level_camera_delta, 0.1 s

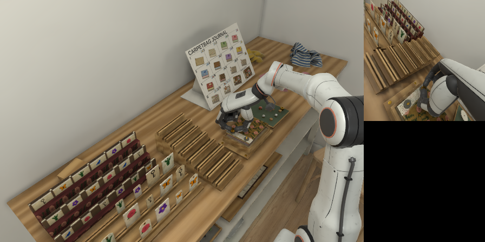R 180 768 838, 1 100 -2, -96 1 27, 1, tips 25 50 154, 26 81 156, 9 64 89, -14 61 80, -32 60 72. Base. Camera 1634, -2 65 76, 100 3 0

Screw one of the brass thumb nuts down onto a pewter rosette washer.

R502501499502537500499t501509496i502490495m500499501r500500500l500500500 B500500500
